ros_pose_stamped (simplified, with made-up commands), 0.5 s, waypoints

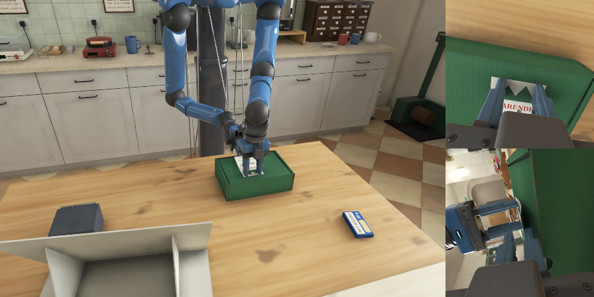R 530 -88 97, 98 -8 -19, -19 2 -98, 15. L 629 -98 90, 1 0 -100, -9 -100 0, 40. Base. Camera 1356 -493 683, -80 31 -52, 35 94 2
right_pose: {position: {x: 0.5295, y: -0.0884, z: 0.0970}, orientation: {x: -0.523, y: 0.568, z: -0.468, w: 0.430}}
right_gripper: {position: 0.0153}
left_pose: {position: {x: 0.6293, y: -0.0979, z: 0.0896}, orientation: {x: 0.999, y: -0.046, z: 0.004, w: 0.000}}
left_gripper: {position: 0.0395}
base: {forward: 0.0000, left: 0.0000, turn_left: 0.000}

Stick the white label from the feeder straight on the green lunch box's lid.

right_pose: {position: {x: 0.5149, y: -0.0876, z: 0.0991}, orientation: {x: -0.523, y: 0.568, z: -0.468, w: 0.429}}
left_pose: {position: {x: 0.6293, y: -0.0978, z: 0.0854}, orientation: {x: 0.999, y: -0.046, z: 0.002, w: 0.000}}
left_gripper: {position: 0.0397}
base: {forward: -0.0001, left: 0.0001, turn_left: 0.000}
